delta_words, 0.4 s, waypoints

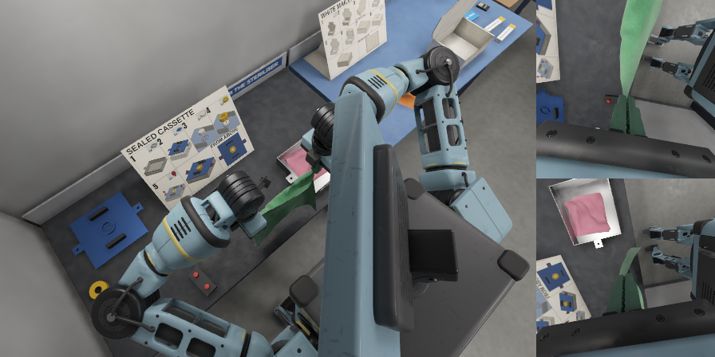R 151 740 380, 0 100 -1, 66 -1 -76, 2. L -45 738 213, -1 100 0, 64 1 -77, 2. Base. Camera 1089, 2 91 42, 100 -2 0

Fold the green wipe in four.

R left 8 down 27 away 10 tipaway 7 tipright 8 close 2 L left 13 down 28 away 6 tipaway 0 open 1 B500500500
